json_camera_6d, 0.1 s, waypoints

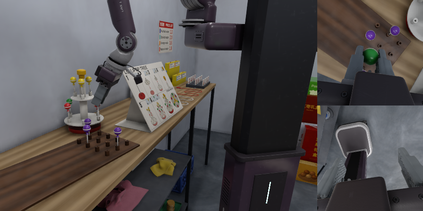R 500 -260 1213, -2 96 28, 98 -4 22, 94. L -206 -17 800, -48 83 30, 12 -27 96, 25. Base. Camera 401, 3 -96 -28
{"right": {"position": [0.500, -0.260, 1.213], "rotation": [-0.219, -0.278, 0.935, 0.975, -0.038, 0.217], "gripper": 0.094}, "left": {"position": [-0.206, -0.017, 0.800], "rotation": [-0.868, -0.495, -0.027, 0.124, -0.269, 0.955], "gripper": 0.025}, "base": [0.000, 0.000, 0.000]}

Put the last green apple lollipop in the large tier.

{"right": {"position": [0.499, -0.260, 1.213], "rotation": [-0.219, -0.278, 0.935, 0.975, -0.037, 0.217], "gripper": 0.094}, "left": {"position": [-0.232, -0.029, 0.834], "rotation": [-0.767, -0.582, 0.270, 0.471, -0.224, 0.854], "gripper": 0.000}, "base": [0.000, 0.000, -0.001]}
